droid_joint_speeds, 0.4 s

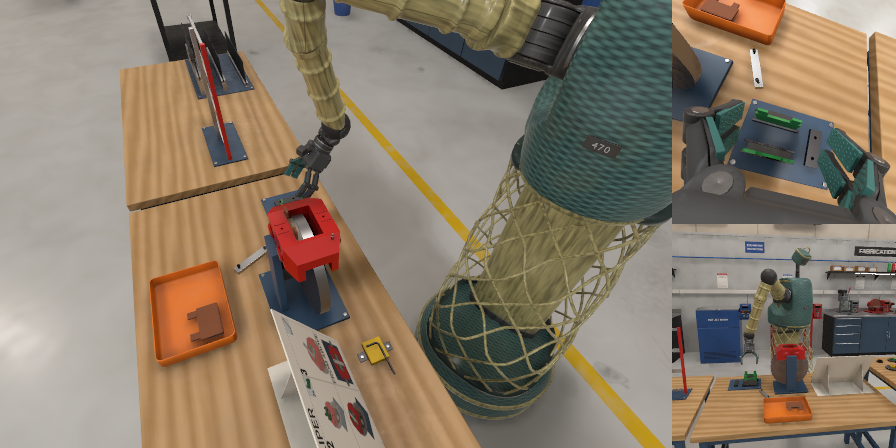R joints 114 34 -39 124 -38 58 -160, 405 -675 167, 54 -24 -81, -40 -92 0, 101. Torso joints 802. Base. Camera 986 34 944, -51 -47 -72, -68 73 1

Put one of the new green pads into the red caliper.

[-0.20, -0.07, 0.02, -0.01, 0.04, 0.16, 0.09, 0.10, 0.000, 0.000, 0.000, 0.000]
